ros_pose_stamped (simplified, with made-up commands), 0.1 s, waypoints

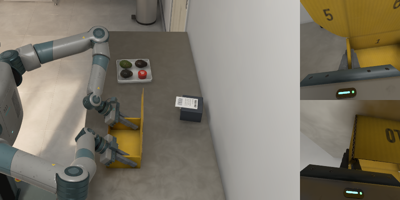R 648 -117 40, 77 0 -64, 1 100 0, 9. L 650 113 32, 78 0 -63, 0 -100 0, 9. Base. Camera 658 -1039 1316, 4 72 -69, 100 -1 4
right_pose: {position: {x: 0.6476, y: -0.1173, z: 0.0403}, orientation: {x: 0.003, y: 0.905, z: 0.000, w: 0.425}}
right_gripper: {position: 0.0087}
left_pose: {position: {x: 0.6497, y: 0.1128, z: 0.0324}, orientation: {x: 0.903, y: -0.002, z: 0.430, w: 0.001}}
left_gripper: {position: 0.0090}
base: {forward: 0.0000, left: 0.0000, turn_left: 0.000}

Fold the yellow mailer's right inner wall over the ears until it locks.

right_pose: {position: {x: 0.6491, y: -0.1165, z: 0.0136}, orientation: {x: 0.008, y: 0.908, z: -0.005, w: 0.419}}
right_gripper: {position: 0.0000}
left_pose: {position: {x: 0.6494, y: 0.1125, z: 0.0270}, orientation: {x: 0.906, y: -0.007, z: 0.424, w: 0.003}}
left_gripper: {position: 0.0001}
base: {forward: -0.0004, left: -0.0003, turn_left: 0.000}
